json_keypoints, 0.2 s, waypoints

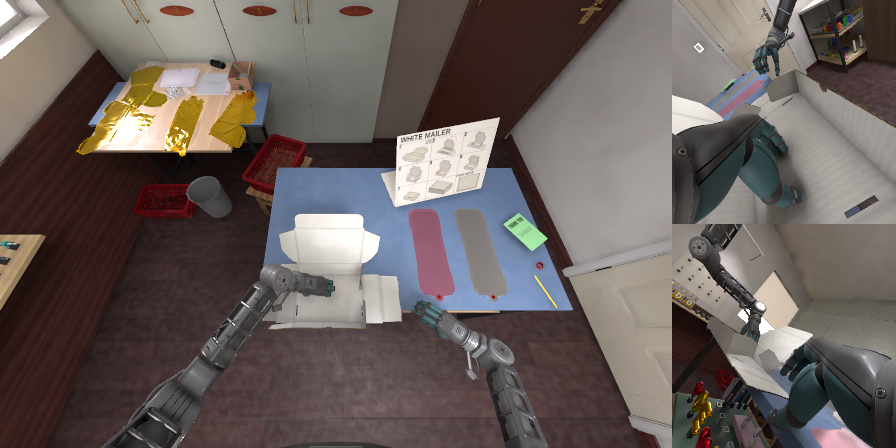R 277 -289 815, 43 58 -69, 40 56 72, 53, tips 15 13 125, 21 81 125, 4 81 125, -13 82 122. L 356 66 797, 1 0 -100, 1 100 0, 56, tips 15 -11 125, 21 -79 125, 4 -84 125, -13 -83 122. Base. Head 0 64. Camera 223 -1 1639, 44 0 -90, 0 -100 0
{"right": {"points": [225.5, -358.2, 897.8, 262.5, -309.1, 788.5, 292.2, -268.1, 841.5], "thumb": [14.7, 12.9, 124.6], "index": [21.2, 81.3, 125.3], "middle": [3.6, 81.1, 125.2], "ring": [-12.9, 81.8, 122.0]}, "left": {"points": [354.3, 65.8, 917.4, 356.5, 103.6, 797.4, 355.5, 28.0, 797.4], "thumb": [15.0, -11.3, 124.5], "index": [21.3, -79.4, 125.3], "middle": [3.8, -84.2, 125.3], "ring": [-12.6, -83.1, 121.6]}, "base": [0.0, 0.0, 0.000], "head": [-0.001, 1.115]}

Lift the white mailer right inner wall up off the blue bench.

{"right": {"points": [211.6, -365.5, 881.0, 238.2, -315.6, 769.0, 262.9, -268.5, 820.0], "thumb": [14.8, 13.3, 124.6], "index": [21.1, 81.1, 125.3], "middle": [3.6, 81.2, 125.1], "ring": [-12.8, 82.0, 122.0]}, "left": {"points": [349.6, 67.7, 897.5, 351.0, 111.7, 780.3, 350.4, 40.5, 775.3], "thumb": [15.2, -11.6, 124.8], "index": [20.3, -81.4, 126.3], "middle": [4.8, -76.2, 126.3], "ring": [-12.7, -83.4, 121.6]}, "base": [0.0, 0.1, 0.000]}
